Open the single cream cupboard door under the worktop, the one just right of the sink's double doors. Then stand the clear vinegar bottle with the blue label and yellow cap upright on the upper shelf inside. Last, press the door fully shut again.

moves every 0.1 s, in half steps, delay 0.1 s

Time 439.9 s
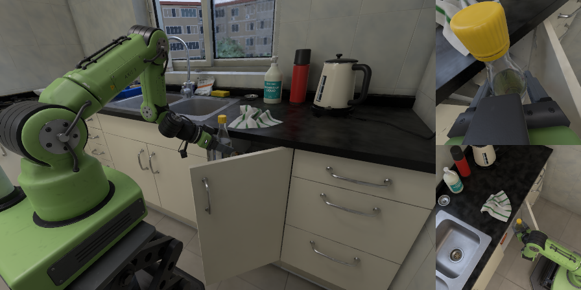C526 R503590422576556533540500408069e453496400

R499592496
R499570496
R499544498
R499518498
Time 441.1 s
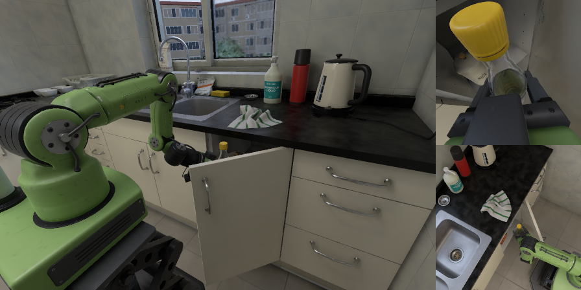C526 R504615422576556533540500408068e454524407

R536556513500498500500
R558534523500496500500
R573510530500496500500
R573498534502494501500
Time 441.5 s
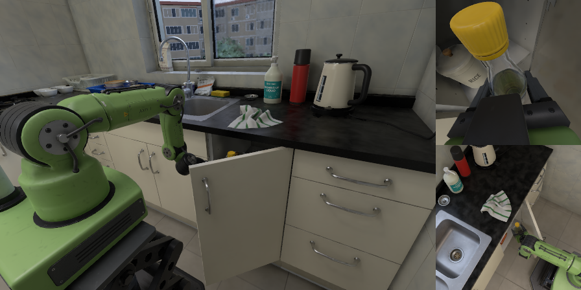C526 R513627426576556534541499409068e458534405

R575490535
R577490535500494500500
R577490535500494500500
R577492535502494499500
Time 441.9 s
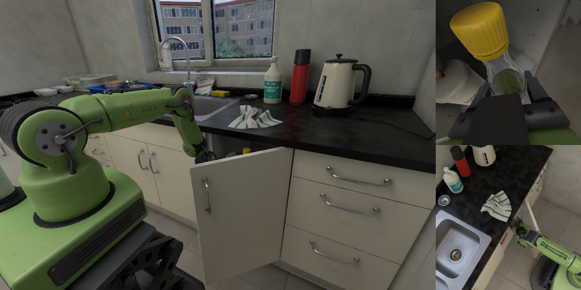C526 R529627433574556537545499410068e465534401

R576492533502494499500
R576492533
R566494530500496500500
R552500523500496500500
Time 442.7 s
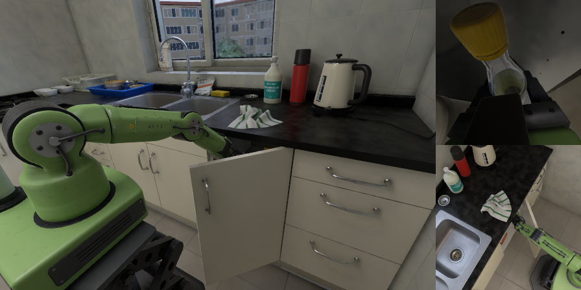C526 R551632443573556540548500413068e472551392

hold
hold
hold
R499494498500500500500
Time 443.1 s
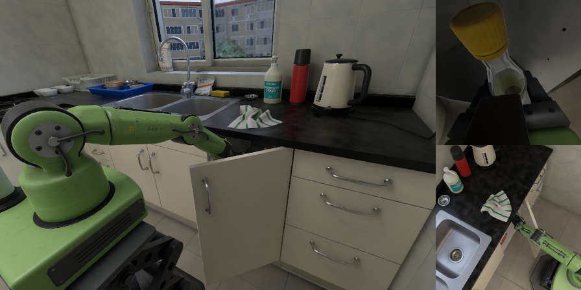C526 R551632443573555540548500413068e471554391

hold
hold
hold
R500498500500500500516
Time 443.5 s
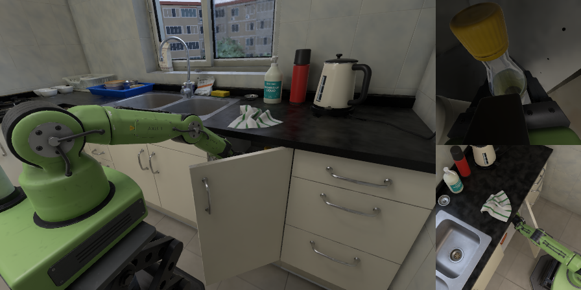C526 R551632443573556540549500413068e471553392

hold
hold
hold
hold
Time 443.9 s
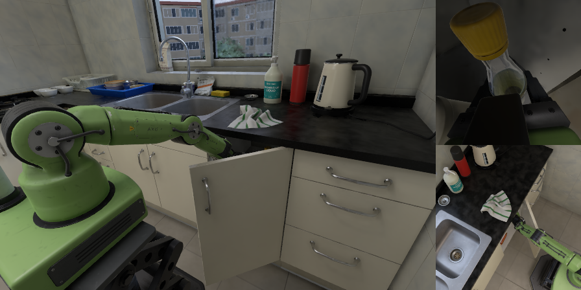C526 R551632443573555540548500413072e471554391

R499498498
R493498494
R479500486
R461500478
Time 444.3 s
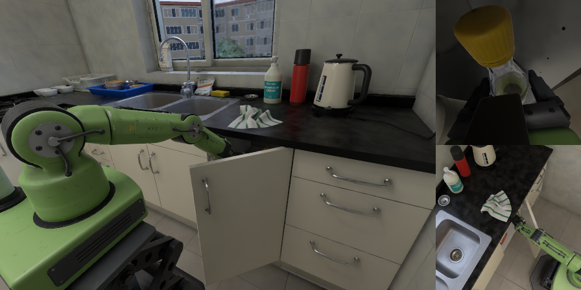C526 R550632442573556540549500413084e471553392

R444498469
R436492463
R432490461
R428486462499502502500
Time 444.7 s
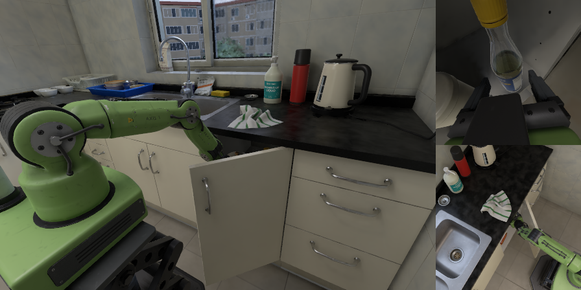C526 R538632436573556541549500413084e470543396

R418478461496506505500
R408470458496508505500
R404464459496508507500
R407454460495508509460
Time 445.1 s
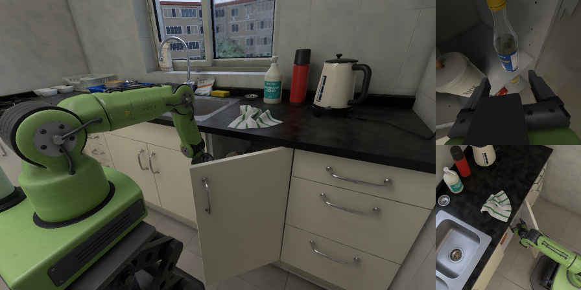C526 R520627428572559537546500411084e466532400

R418438461495506511460
R435420466494500513460
R464404475492494514500
R489394482489490516500
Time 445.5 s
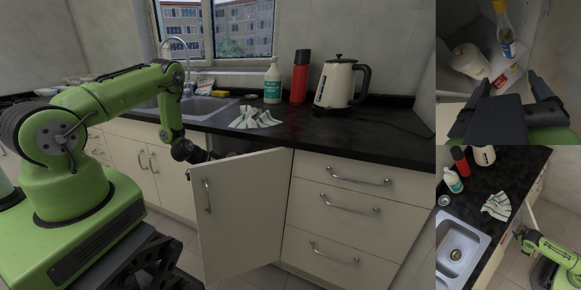C526 R504613421567566534545500410076e461516402

R502390486491488518460
R510390488490484520460
R515394490488478519460
R519398493486470519460
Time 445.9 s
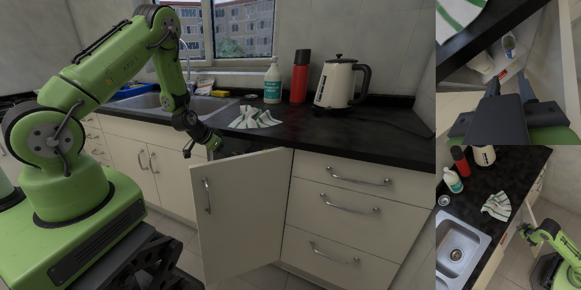C526 R505591418555576534553500415033e464487386

R523408494487466517500
R523420494489464516500
R523430494490466514500
R520440495491468510500
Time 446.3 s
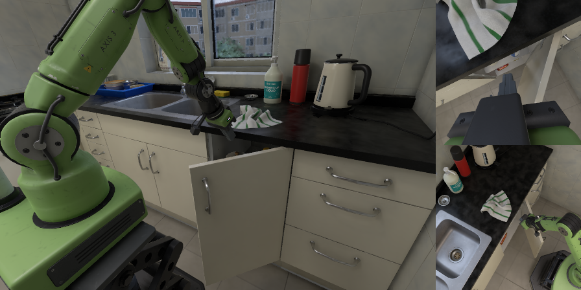C526 R509573417537585538572500430000e464471367

R516456496492476506500
R511474497494486505500
R507486498497494503500
hold
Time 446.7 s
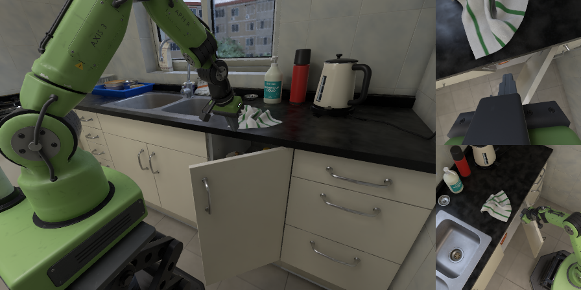C526 R512566416528588538581500441000e464468360

hold
hold
R498500491500490500500
R498502479500478500500
R500504465500464500500
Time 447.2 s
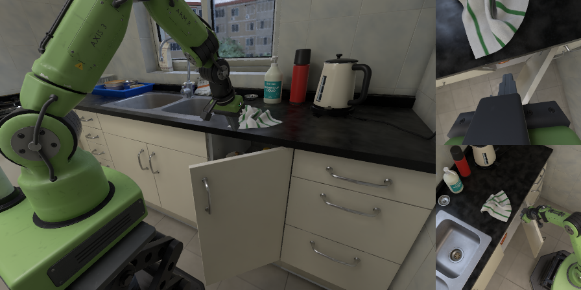C526 R512566416526588539583500444000e464468360

R499506454498452501500
R499508448498444501500
R499508446498442501500
R499508446498442501500
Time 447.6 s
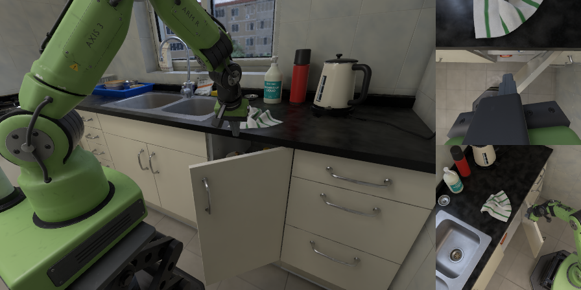C526 R512567407512589543596500473000e469469353

R500508444496442501500
R500510444496442499500
R500512444498442499500
R498518441498442499500
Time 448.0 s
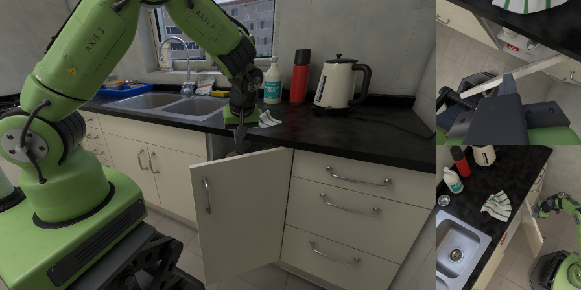C526 R512569396494590542599500515000e475473347

R500530444498442499500
R499558452500452500500
R497586466502466501500e549562498
R497602482503482503500
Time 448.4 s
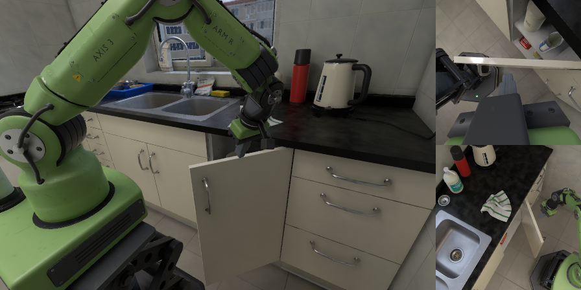C526 R512577384478591536585500553000e482480345

R498608493503492503500
R499608498504498501500
R498604501504502501500
R497586503
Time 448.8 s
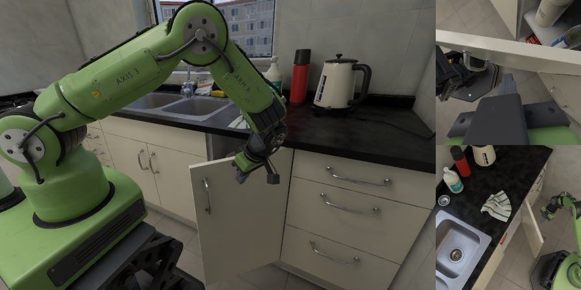C526 R511600382472589536580500561000e492497346

R497566510502504501500
R494540521502504501500
R490522528502506501500
R486510533502510499500
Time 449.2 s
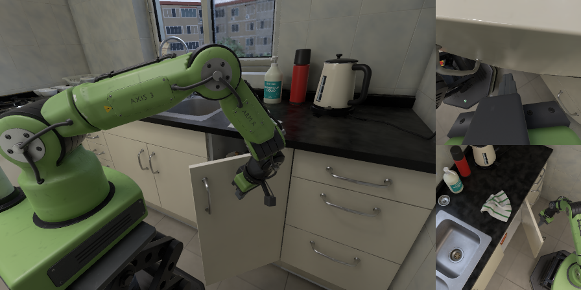C526 R511615385472588538581500559000e496510347

R487502538502514501500
R486498548504526501500
R486496561506540502500
R486496569508550502500
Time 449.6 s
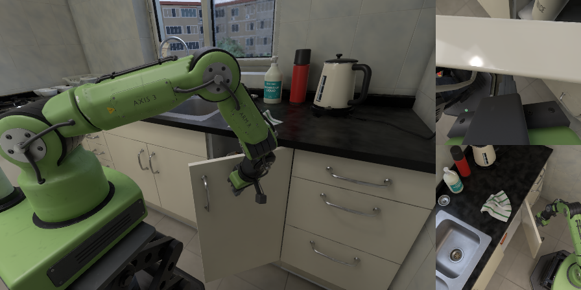C526 R508617393476587543587500549000e496510350

R489494574508554502500
R495494576508554502500
R502496571508552500500
R504496564508548500500
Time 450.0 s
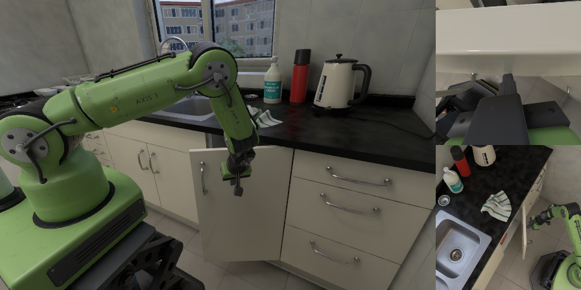C526 R507616408493585553599500513000e495509354

R506496558508544500500
R510496551506538500500
R511496547505534497500
R512496543505534497500e489506530
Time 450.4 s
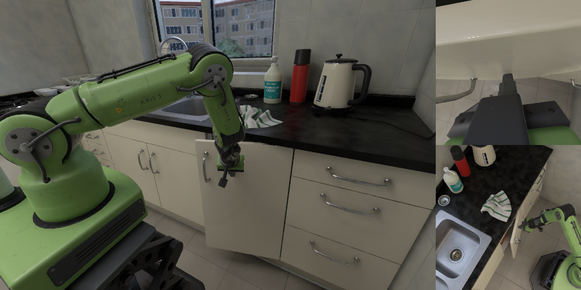C526 R509616421511582557598501481000e493510361

R513496539505532497500
R513496533505530497500
R512496529503526497500
R508496521502518499500
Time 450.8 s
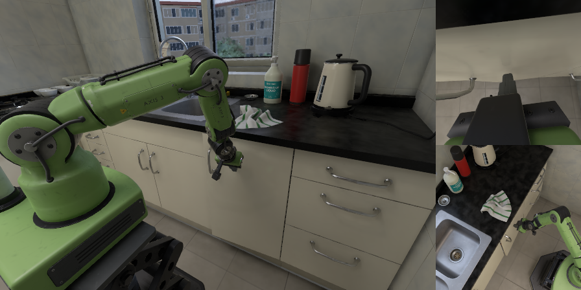C526 R512616429525580555591500458000e490511368

R506498514502510499500
R507498510500506500500
R505498510
R502496507500500500500
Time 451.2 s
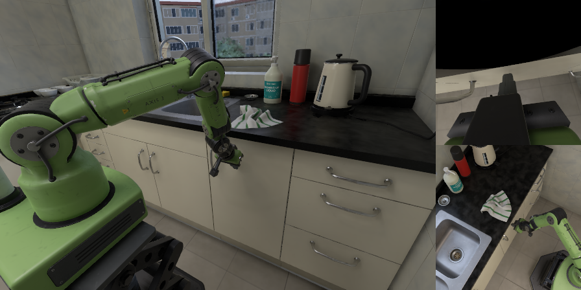C526 R514616433531579553586500450000e489512372

hold
hold
R502498501
R503498503
R505498506
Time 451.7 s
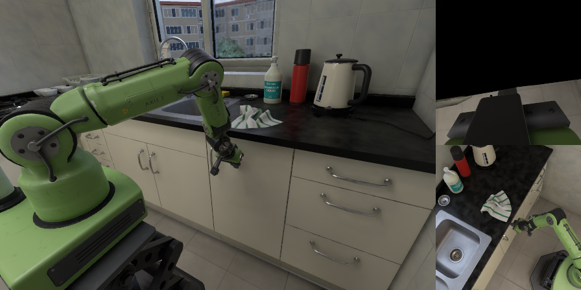C526 R514616434531579553586500450000e488512373

R500498500500500500500
hold
hold
hold
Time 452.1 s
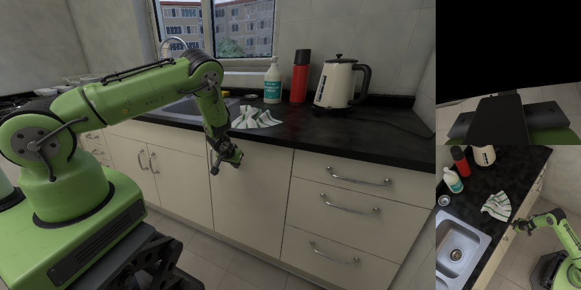C526 R514616434531579553586500450000e488512373

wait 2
R492492485
R482484468500500500540
R472468446496500501540
R463452435493500504540
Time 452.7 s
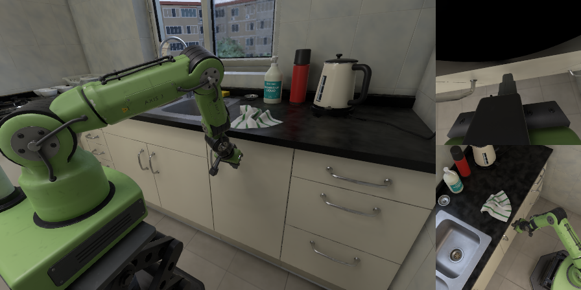C526 R512615431531579553586500450000e488510371

R461442428490500507540
R461444432488500507540
R471456448490500505540
R479470465493500504540
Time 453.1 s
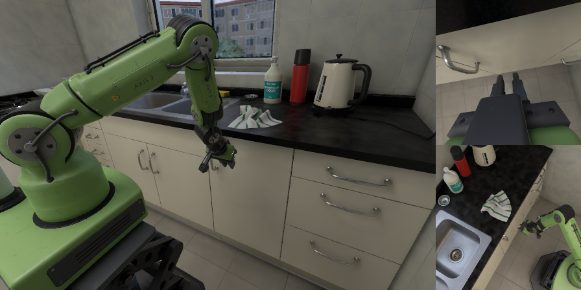C526 R504604418528583548586500450028e485495365

R489484480495500503540
R496494493498500501537
hold
hold
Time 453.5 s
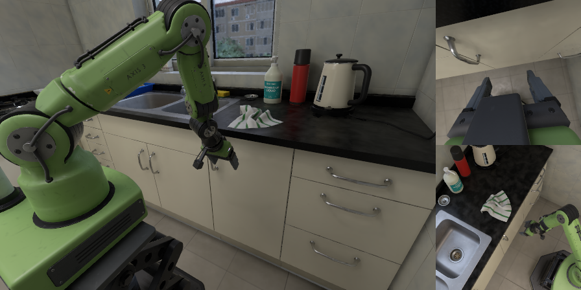C526 R502600413526586545586500450085e483489363

hold
hold
hold
hold
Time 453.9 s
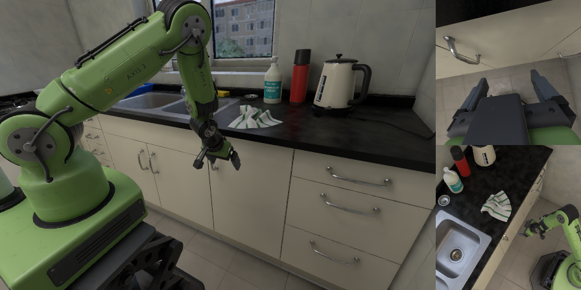C526 R502600413526586544586500450094e483489363

hold
hold
hold
hold
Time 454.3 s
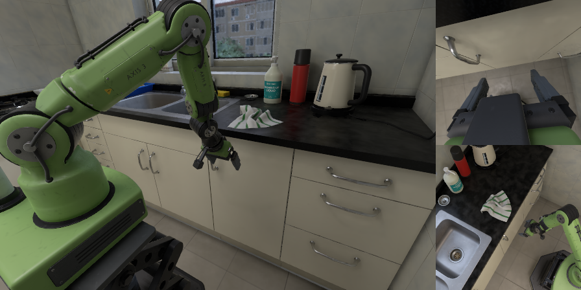C526 R502600413526586544586500450094e483489363

done
